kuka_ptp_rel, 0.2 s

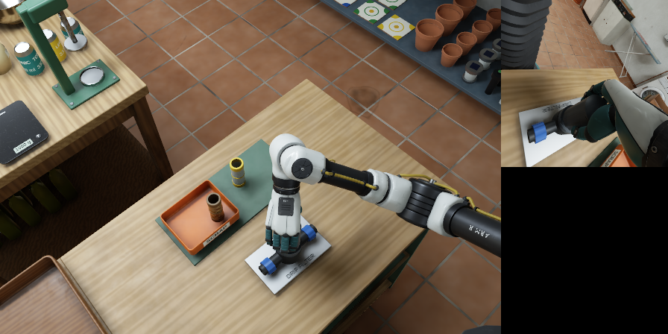R joints 29 44 88 83 -110 -71, 444 -385 988, 0 0 -100, 7 100 0, 49, tips 16 13 125, 21 77 126, 4 77 126, -13 74 122, -28 76 109. Torso joints 403. Base. Camera 472 69 2012, 6 -53 -84, -100 -3 -5

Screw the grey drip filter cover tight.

PTP_REL {A1 0.24, A2 -0.16, A3 -0.24, A4 -0.12, A5 -0.40, A6 -0.61}
GRIP(33.3)
SET_thumb({thumb_x 0.6, thumb_y 9.8, thumb_z -2.7})
SET_index({index_x 0.1, index_y -7.1, index_z -0.8})
SET_middle({middle_x -0.3, middle_y -2.5, middle_z -1.4})
SET_ring({ring_x 0.0, ring_y -4.4, ring_z 0.0})
